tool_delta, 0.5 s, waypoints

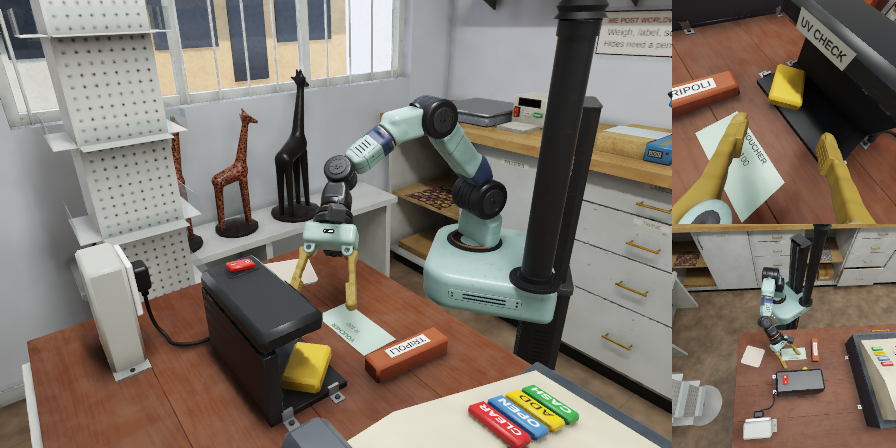R -35 407 614, -16 67 -73, -98 0 21, 80. Camera 472, -1 41 91, 100 3 0

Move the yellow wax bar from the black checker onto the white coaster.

R528497580501500499500
